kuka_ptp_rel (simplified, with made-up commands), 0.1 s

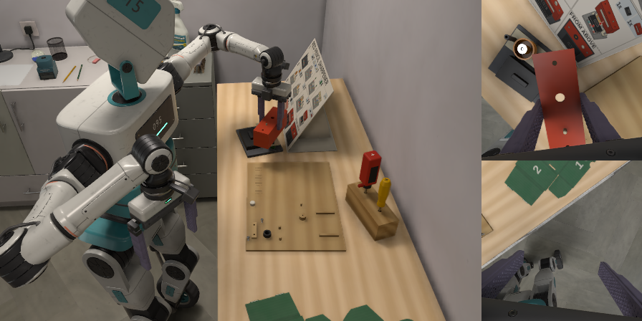R joints 125 69 -91 119 -62 111 -104, 330 -310 301, 0 0 -100, -36 -93 0, 128. L joints 121 88 -115 118 -86 95 112, 348 418 145, 0 0 -100, 99 -14 0, 58. Torso joints 394. Base. Camera 722 -875 1094, -27 72 -64, 94 34 -3

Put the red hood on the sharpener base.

L: PTP_REL {A1 -0.06, A2 1.63, A3 0.60, A4 -0.13, A5 -0.50, A6 0.62, A7 2.75}
L: GRIP(46.1)
